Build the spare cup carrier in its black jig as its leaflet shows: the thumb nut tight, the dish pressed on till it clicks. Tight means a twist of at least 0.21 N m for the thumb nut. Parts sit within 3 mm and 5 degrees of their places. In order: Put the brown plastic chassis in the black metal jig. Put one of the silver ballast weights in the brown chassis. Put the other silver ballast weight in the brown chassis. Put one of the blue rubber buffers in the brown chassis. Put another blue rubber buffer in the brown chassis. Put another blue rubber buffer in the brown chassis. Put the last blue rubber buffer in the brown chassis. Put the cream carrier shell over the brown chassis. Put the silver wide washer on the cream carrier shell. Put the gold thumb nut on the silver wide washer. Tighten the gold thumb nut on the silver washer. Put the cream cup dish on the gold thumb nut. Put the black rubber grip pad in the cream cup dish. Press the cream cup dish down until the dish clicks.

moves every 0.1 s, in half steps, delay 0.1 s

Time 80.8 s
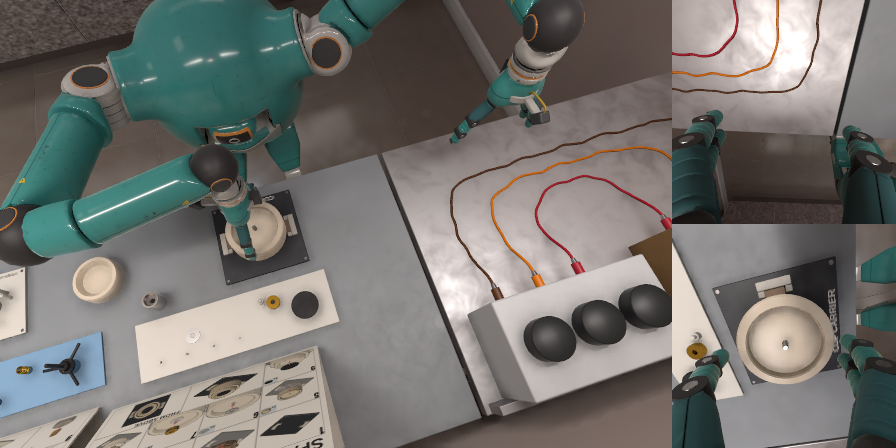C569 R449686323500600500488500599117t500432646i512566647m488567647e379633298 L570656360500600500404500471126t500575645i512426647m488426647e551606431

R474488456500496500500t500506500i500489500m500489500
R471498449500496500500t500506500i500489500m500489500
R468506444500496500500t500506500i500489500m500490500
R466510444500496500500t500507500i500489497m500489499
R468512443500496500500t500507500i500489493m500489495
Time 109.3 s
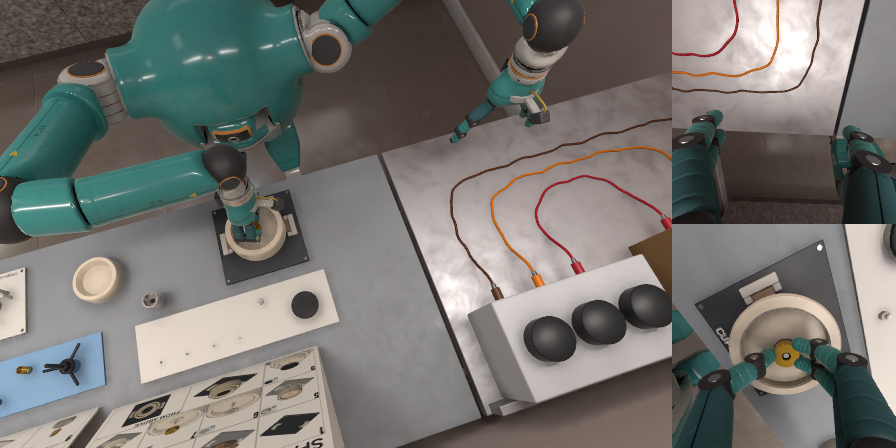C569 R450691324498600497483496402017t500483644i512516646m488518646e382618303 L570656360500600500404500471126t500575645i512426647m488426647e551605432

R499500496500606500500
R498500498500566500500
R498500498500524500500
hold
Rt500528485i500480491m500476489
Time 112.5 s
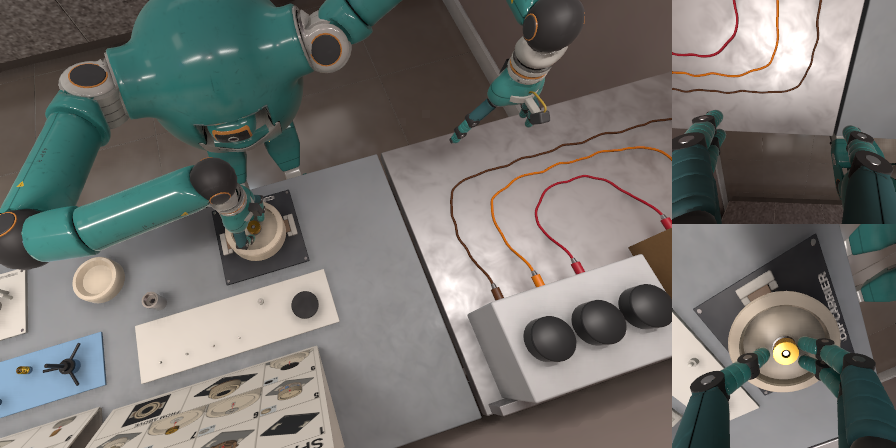C569 R449691323502600505502495600030t500476645i512523646m488523646e377635298 L570656360500600500404500471126t500575645i512426647m488426647e551605432

R502502500500384500500
R502500500500384500500
R502502502500386498500e512514498
R502500502498384498500
R502498502498382500500
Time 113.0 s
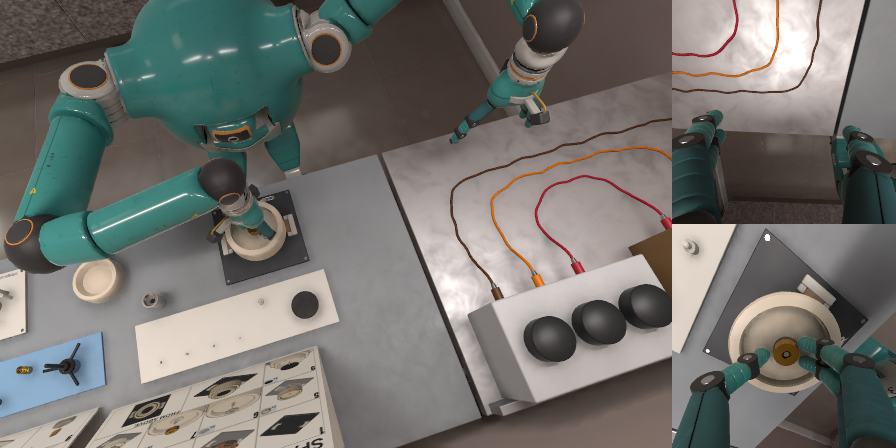C569 R450691323497600505412495547030t500476645i512523646m488523646e381640297 L570656360500600500404500471126t500575645i512426647m488426647e552605432

R500498502500392500500e512508500
R500502500500434500500
R500502500500476500500
hold
hold
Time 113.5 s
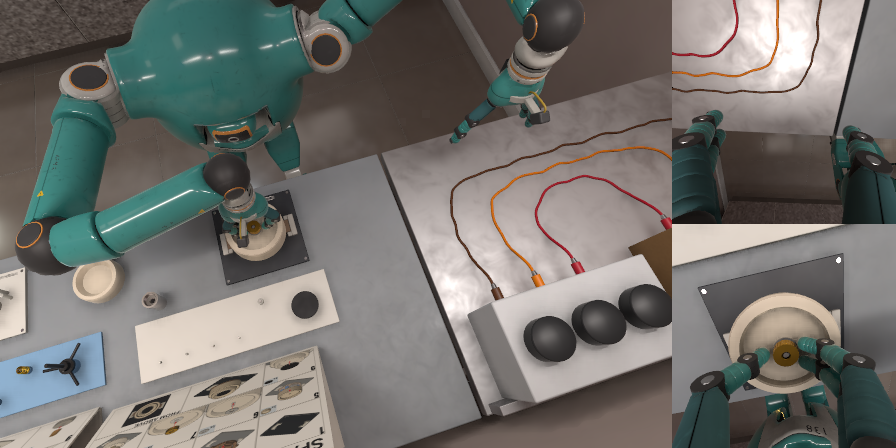C569 R450691323495600502401495486030t500476645i512523646m488523646e383642297 L570656360500600500404500471126t500575645i512426647m488426647e551605432

R500500500500502500500t500503500i500497500m500497500
R500500500500504500500t500504500i500496500m500491500
hold
R500500500500502500500t500504500i500496500m500496500
R500500500500504500500t500504501i500496501m500501500
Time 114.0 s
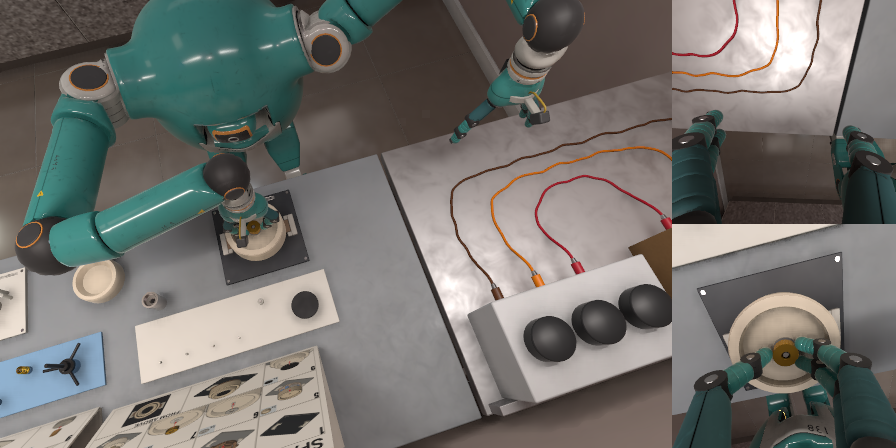C569 R450691323495600502401495488023t500479645i512520646m488519647e383642297 L570656360500600500404500471126t500575645i512426647m488426647e551605432

Rt500501500
R500500500500504500500t500504498i500497499m500495498
R500500500500512500500t500515493i500488495m500484495
R500500500500550500500t500521490i500484493m500481493
R500500500500592500500t500521491
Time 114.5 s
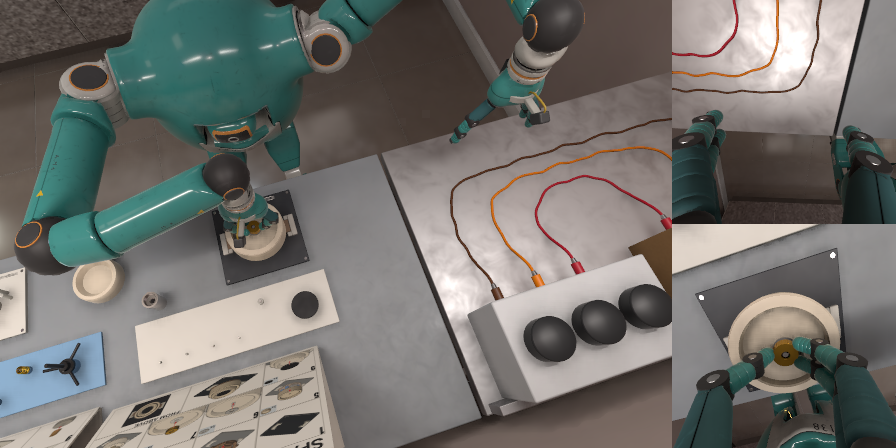C569 R450691323495600503400495498018t500482645i512517646m488517646e383642297 L570656360500600500404500471126t500575645i512426647m488426647e551605432

R500500498500612500500t500521491i500484494e488482502
R498498498500616500500t500522490i500483493m500482493
R498498500500616500500t500524488i500481492m500479492
R498500500500616500500t500527486i500479490m500477490e484486502
R498500500500614500500t500528485i500478490m500476490
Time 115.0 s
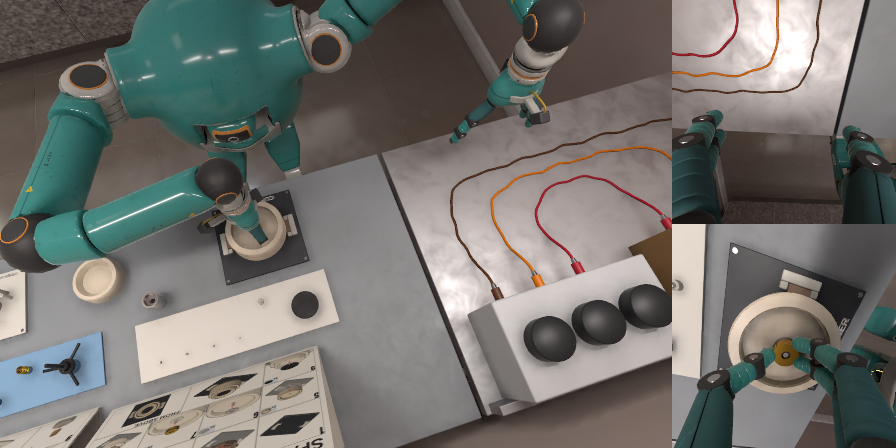C569 R450691323500600505449496586017t500483644i512517646m488517646e379639297 L570656360500600500404500471126t500575645i512426647m488426647e551605432

R498498500500616500500e486482502
R500498500500618500500m500477490
R500500500500616500500e491476505
R500498500500616500500
R500498500500616500500
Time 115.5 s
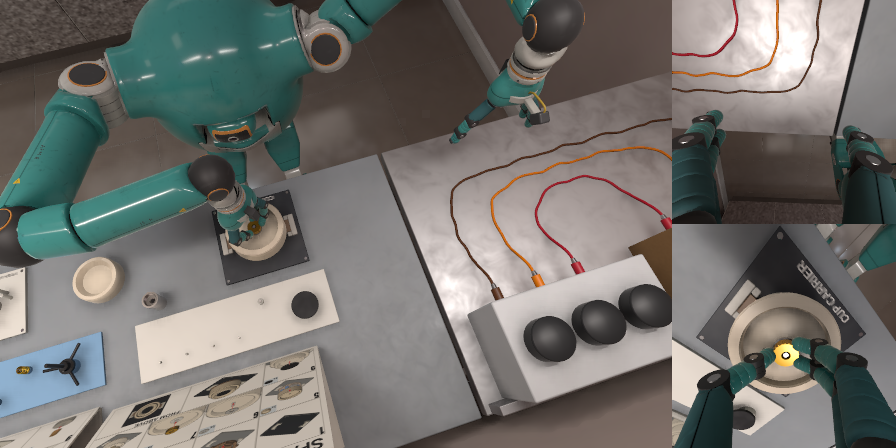C569 R449691323505600502553496584017t500483644i512516646m488517646e376634298 L570656360500600500404500471126t500575645i512426647m488426647e552605432

R500498500500616498500
R500498500500616498500e501476506
R502500500500618500500
R502500500502616500500
R502498498502616500500e511474508
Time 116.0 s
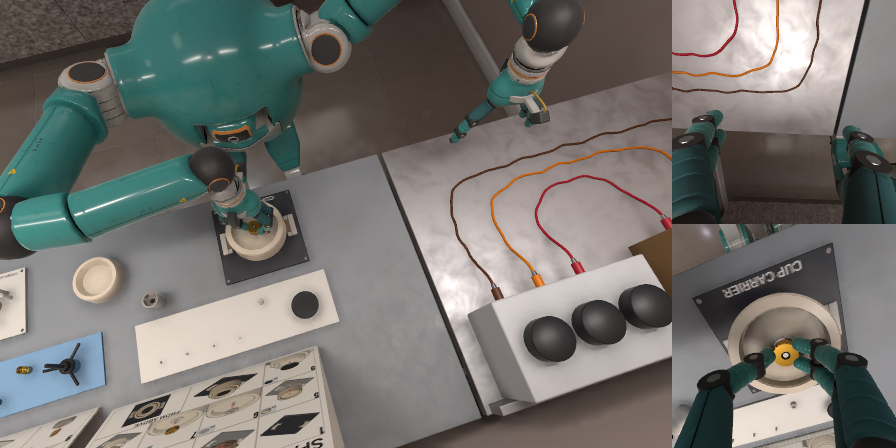C569 R449691323504600496599495490017t500483644i512516646m488517646e377628299 L570656360500600500404500471126t500575645i512426647m488426647e551605432

R502500498500616500500
R502500498500618500500
R502498498500616500500
R501500496500616500500e515474510
R501500496500616500500
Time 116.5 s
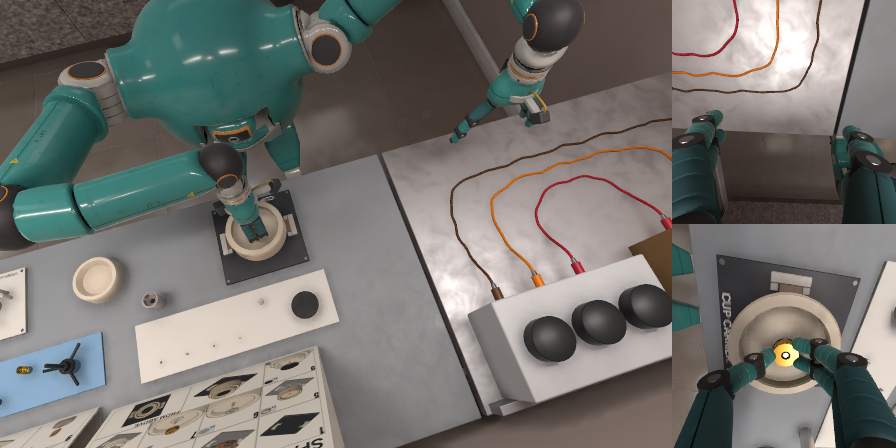C569 R450691324499600495537495407017t500483644i512516646m488517646e380623301 L570656360500600500404500471126t500575645i512426647m488426647e551605432

R501500496500616500500
R501500496500616500500
R501500496500618500500e507480509
R501500496500610500500
R498500498500568500500
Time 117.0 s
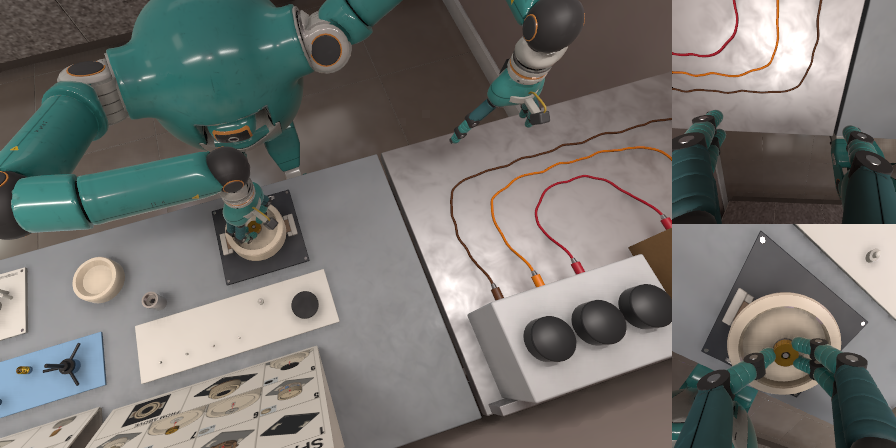C569 R450691324496600498434496425017t500483644i512516646m488517646e383617303 L570656360500600500404500471126t500575645i512426647m488426647e551605432

R498500498
Rt500525487i500480491m500479491
R500500498500500502500t500520491i500484493m500483493
Rt500523489i500482492m500481492
R498500500500500500500t500526487i500479491m500478491
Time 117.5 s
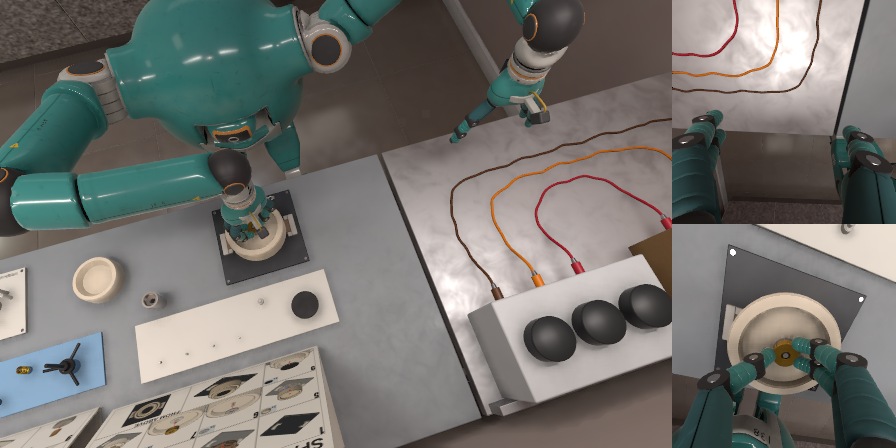C569 R450691323495600499421495440017t500482644i512516646m488517646e383616304 L570656360500600500404500471126t500575645i512426647m488426647e551605432

Rt500528486i500478490m500477490
hold
Rt500521490i500483493m500482493
R500500498500498500500t500507497i500494498m500494498
Rt500499500i500501500m500501500
R500500500500498500500t500498500i500502500m500502500
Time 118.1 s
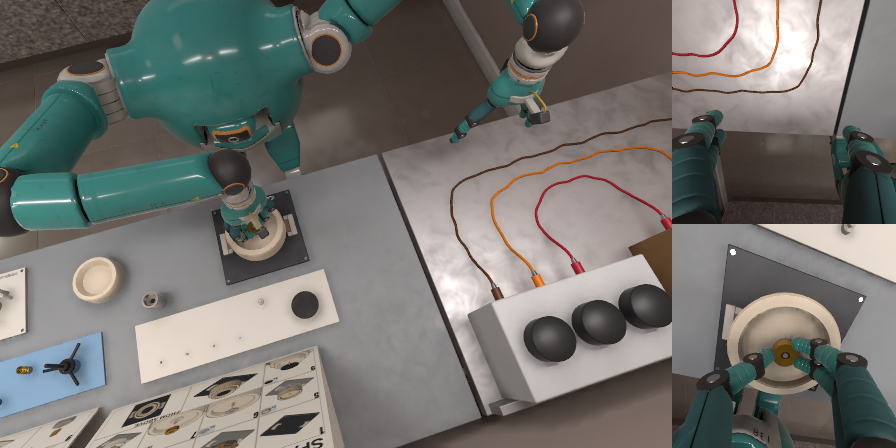C569 R450691323495600499421495439018t500481644i512516646m488517646e383616304 L570656360500600500404500471126t500575645i512426647m488426647e551605432

R500500500500496500500t500497500i500503500m500503500
Ri500503500m500503500
R500500500500490500500t500498500i500503500m500503500
R500500500500450500500i500503500m500503500
R500500502500406500500t500499500e497514493
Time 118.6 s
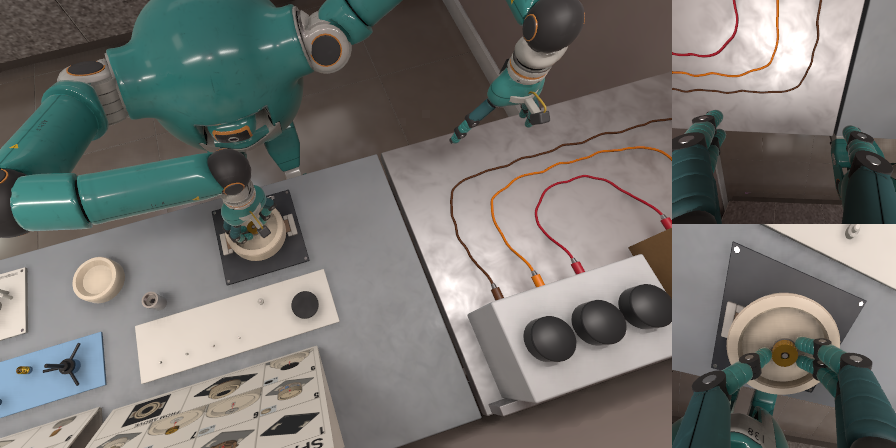C569 R450691323495600498427495432026t500478645i512521646m488521646e383616304 L570656360500600500404500471126t500575645i512426647m488426647e551605432

R498500502500386500500t500498500i500502500
R498500502500384500500t500498501m500501500e491516493
R498500502500384500500
R498500500500384500500
R498500500500384500500e489518494
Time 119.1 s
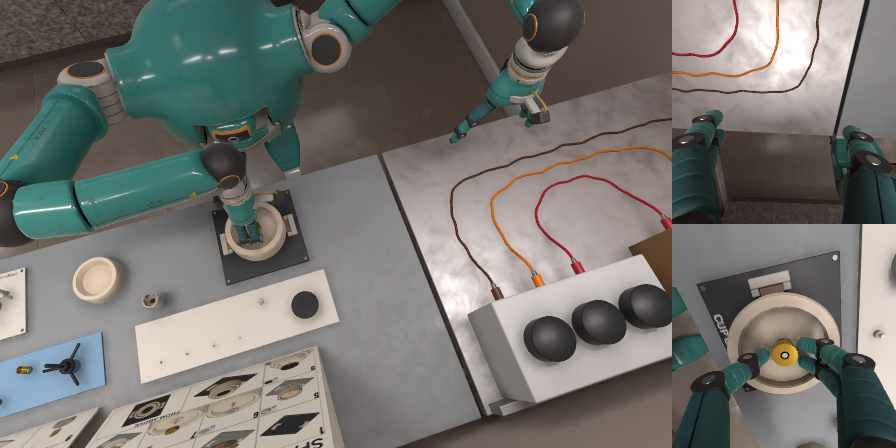C569 R449691324499600495525495403030t500476645i512523646m488523647e381621302 L570656360500600500404500471126t500575645i512426647m488426647e551605432

R498500500500384500500
R498500498500384500500
R498500498500384500500e487520494
R498500498498384500500
R500500498498384500500
